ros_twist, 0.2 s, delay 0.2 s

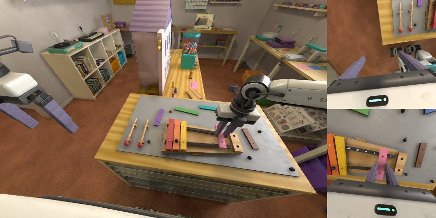R 445 -218 89, 0 0 -100, -2 -100 0, 27. L 293 373 259, 0 0 -100, 0 -100 0, 128. Base. Head 8 47. Camera 149 11 534, 68 9 -73, 13 -99 0

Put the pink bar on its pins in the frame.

right_twist: {linear: {x: 0.000, y: 0.002, z: -0.002}, angular: {x: 0.00, y: 0.00, z: 0.00}}
right_gripper: {position: 0.000}
left_twist: {linear: {x: 0.000, y: 0.000, z: 0.000}, angular: {x: 0.00, y: 0.00, z: 0.00}}
left_gripper: {position: 0.128}
cmd_vel: {linear: {x: 0.000, y: 0.000}, angular: {z: 0.00}}
head: {pan: 0.00, tilt: 0.00}
